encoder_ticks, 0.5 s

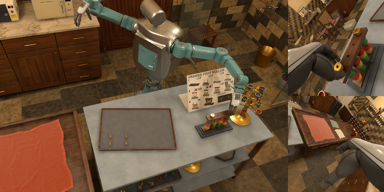R joints 122 59 -54 93 84 -115 31, 445 -363 1315, 0 0 -100, 100 0 0, 96, tips 15 -12 123, 21 106 124, 4 106 125. L joints 102 132 -90 80 104 -57 -28, 142 763 998, 3 3 -100, -87 -49 -4, 30, tips 16 -24 124, 24 -69 125, 6 -69 125. Torso joints 293. Base. Camera 1384 906 2281, -54 -39 -75, -64 76 7
3435,2714,1432,3110,3005,740,2404,96,15,-12,123,21,106,124,4,106,125,3211,3551,1022,2958,3227,1404,1730,30,16,-24,124,24,-69,125,6,-69,125,293,0,0,2048

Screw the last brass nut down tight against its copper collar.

3438,2712,1433,3107,3005,738,2404,96,15,-12,123,21,106,124,4,106,125,3060,3553,1041,3094,2968,1451,2349,30,15,-24,124,23,-69,125,6,-69,125,292,0,0,2048
